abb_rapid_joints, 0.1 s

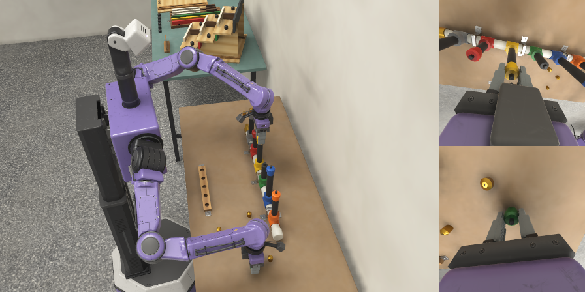R joints 149 119 30 104 29 112 -31, 358 -543 826, 0 0 -100, -13 -99 0, 30. L joints 120 -13 54 57 -14 -90 74, 528 -101 1018, 1 -1 -100, -12 -99 0, 30. Torso joints 747. Base. Camera 93 -1251 2146, 16 71 -69, 97 -26 -4
T_ROB_R: MoveAbsJ [148.6,119.3,30.1,103.8,28.6,111.8,-30.6], vmax, fine, tool0;
T_ROB_R: g_MoveTo 30.3;
T_ROB_L: MoveAbsJ [119.9,-13.3,54.1,57.0,-14.3,-90.2,73.7], vmax, fine, tool0;
T_ROB_L: g_MoveTo 30.4;
Set_torso [746.9];
Set_base [0.0,0.0,0.0];

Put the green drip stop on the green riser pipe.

T_ROB_R: MoveAbsJ [148.5,119.3,30.3,104.0,28.5,111.9,-30.6], vmax, fine, tool0;
T_ROB_R: g_MoveTo 0.0;
T_ROB_L: MoveAbsJ [120.1,-13.2,54.2,57.1,-13.8,-90.6,73.8], vmax, fine, tool0;
T_ROB_L: g_MoveTo 20.6;
Set_base [-0.1,0.0,0.0];
